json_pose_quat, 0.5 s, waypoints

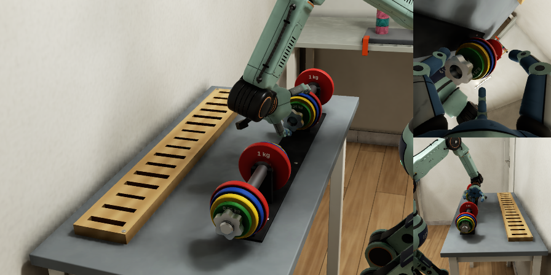R 332 137 109, -7 -92 -39, 17 -40 90, 111, tips 0 -69 145, 53 30 146, -53 31 146. Base. Camera 0 1406 635, 36 -83 -42, -93 -37 -6
{"arm": {"position": [0.332, 0.137, 0.109], "rotation": [0.545, 0.833, 0.053, -0.077], "gripper": 0.111, "thumb": [0.000, -0.069, 0.145], "index": [0.053, 0.030, 0.146], "middle": [-0.053, 0.031, 0.146]}, "base": [0.000, 0.000, 0.000]}

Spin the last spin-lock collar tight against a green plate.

{"arm": {"position": [0.330, 0.134, 0.162], "rotation": [0.544, 0.834, 0.051, -0.073], "gripper": 0.103, "thumb": [0.000, -0.056, 0.147], "index": [0.053, 0.031, 0.146]}}
